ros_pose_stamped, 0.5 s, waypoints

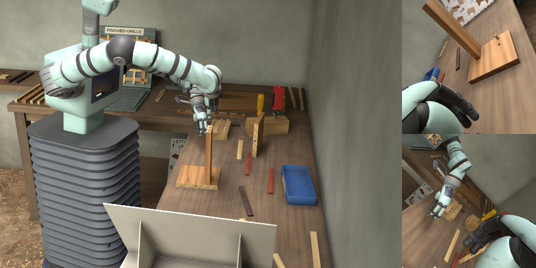R 537 18 283, -2 12 -99, -17 98 12, 45, tips 13 10 104, 18 68 106, 4 67 105. L 402 231 94, 3 -4 -100, -76 64 -5, 18, tips 13 -24 105, 18 -54 106, 3 -55 105. Base. Camera 1111 -1414 893, -36 84 -41, 92 40 2
right_pose: {position: {x: 0.5373, y: 0.0181, z: 0.2829}, orientation: {x: 0.086, y: -0.994, z: -0.060, w: 0.004}}
right_gripper: {position: 0.0445}
right_thumb: {thumb_x: 0.0129, thumb_y: 0.0105, thumb_z: 0.1043}
right_index: {index_x: 0.0179, index_y: 0.0677, index_z: 0.1056}
right_middle: {middle_x: 0.0037, middle_y: 0.0675, middle_z: 0.1054}
left_pose: {position: {x: 0.4018, y: 0.2315, z: 0.0940}, orientation: {x: -0.422, y: 0.906, z: -0.023, w: 0.005}}
left_gripper: {position: 0.0182}
left_thumb: {thumb_x: 0.0127, thumb_y: -0.0238, thumb_z: 0.1048}
left_index: {index_x: 0.0179, index_y: -0.0544, index_z: 0.1056}
left_middle: {middle_x: 0.0030, middle_y: -0.0549, middle_z: 0.1050}
base: {forward: 0.0000, left: 0.0000, turn_left: 0.000}

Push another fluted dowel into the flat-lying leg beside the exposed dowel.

right_pose: {position: {x: 0.5374, y: 0.0179, z: 0.2827}, orientation: {x: 0.086, y: -0.994, z: -0.060, w: 0.005}}
right_gripper: {position: 0.0444}
right_thumb: {thumb_x: 0.0129, thumb_y: 0.0104, thumb_z: 0.1042}
right_index: {index_x: 0.0179, index_y: 0.0679, index_z: 0.1056}
right_middle: {middle_x: 0.0037, middle_y: 0.0676, middle_z: 0.1054}
left_pose: {position: {x: 0.4417, y: 0.3686, z: 0.0925}, orientation: {x: -0.421, y: 0.907, z: -0.012, w: 0.004}}
left_gripper: {position: 0.0181}
left_thumb: {thumb_x: 0.0127, thumb_y: -0.0235, thumb_z: 0.1046}
left_index: {index_x: 0.0179, index_y: -0.0543, index_z: 0.1056}
base: {forward: 0.0001, left: 0.0000, turn_left: 0.000}
